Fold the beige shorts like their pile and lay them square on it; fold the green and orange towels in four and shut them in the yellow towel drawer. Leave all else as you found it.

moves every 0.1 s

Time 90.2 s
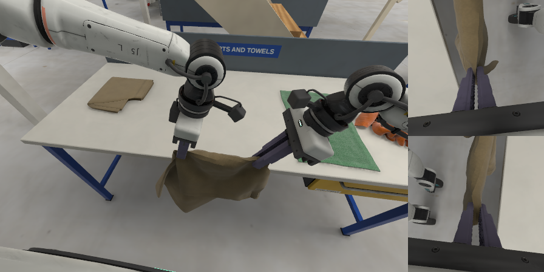C548 R538595314455589506512500599011e626551264 L488595321476597503487500401006e433507309 E509549

R501500507 L500499508
R502500514 L502500515
R503501518 L503501518
R503502519 L503501518
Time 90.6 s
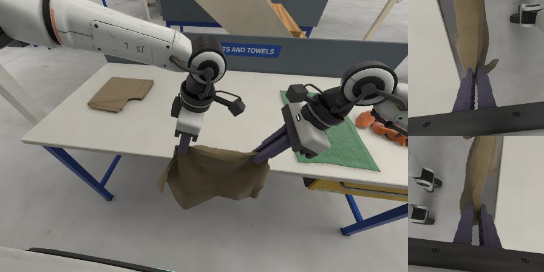C549 R539595319455589505512500599011e624551266 L488595326476597503487499401006e434508310 E509549

R503502520 L502501519
R503502521 L502502521
R503503522 L503503523
R504505524 L504504524
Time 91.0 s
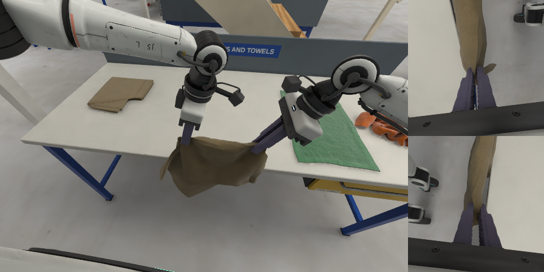C548 R540596328455589505512500599011e620551270 L490596335476597502487499401006e437511311 E509549

R504505526 L504505525
R504506527501501500500 L503506527501500500500
R504507529503501499500 L504507529503500499500
R504509530505500499500 L505508530506500499500
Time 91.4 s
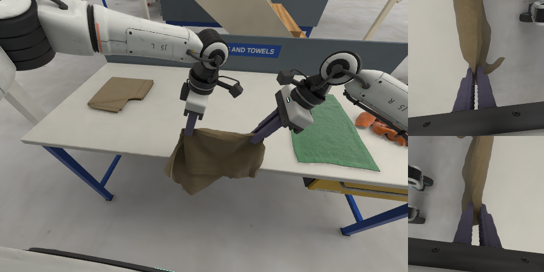C548 R542599340455589507513499599011e615552275 L491599347476597504487501401006e442515313 E509549

R504512531507500499500 L504511531507500499500
R505515532508501499500 L505514532507501499500
R505516531508501499500 L504516532508501499500
R505517530507500499500 L505517531508500499500
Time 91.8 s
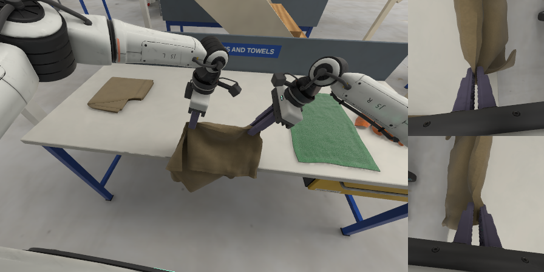C548 R544605354456589516513489599011e611554279 L493605360477596513487511401006e446520314 E509549

R504518529507500499500 L504518529508500499500
R503518527508500499500 L504518527508500499500
R504518525508501499500 L503518525508500499500
R504518523508501499500 L504518523508501499500
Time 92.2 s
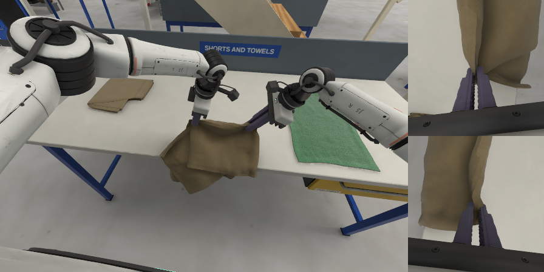C548 R545613366457587525513479597011e606557281 L494613372478595523488521403007e451526315 E509549

R503518521508500499500 L503518521508501499500
R502518518507500499500 L503517520508500499500
R503517517506500499500 L502517518507500499500
R502517515506500499500 L502516516507500499500
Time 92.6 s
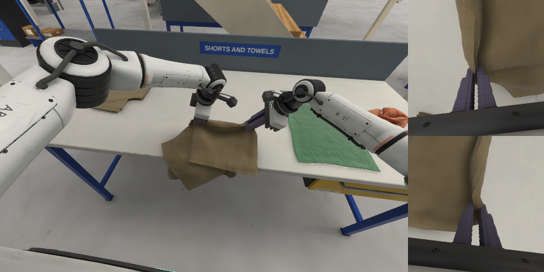C548 R546621374458584533512469594011e602561282 L495621381479592533488531406007e455532315 E509549

R502516514506501499500 L502515514506500499500
R502515513505501499500 L502514512506500499500
R502514511505500499500 L502514512506500499500
R502513510504500499500 L502514510505500499500
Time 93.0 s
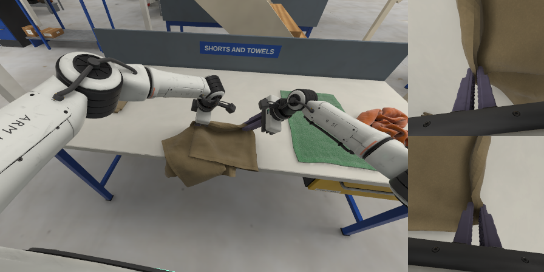C548 R547628380459582540512461591011e599564282 L496628386480589540488539408007e457537314 E509549

R501508506 L501508507
R500502502501500500500
hold
hold
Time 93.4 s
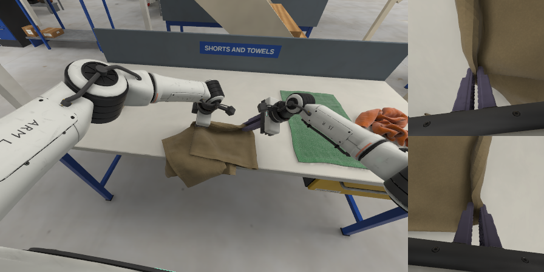C548 R547630381460581542512459591011e598565283 L496630388481589542488541409007e458539314 E509549

hold
hold
hold
hold
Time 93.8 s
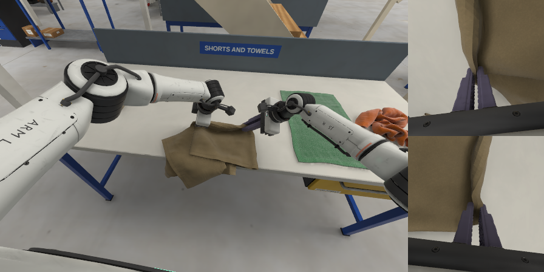C548 R547630381460581542512459591011e598565282 L496630388481589542488541409007e458539314 E509549

hold
hold
hold
hold
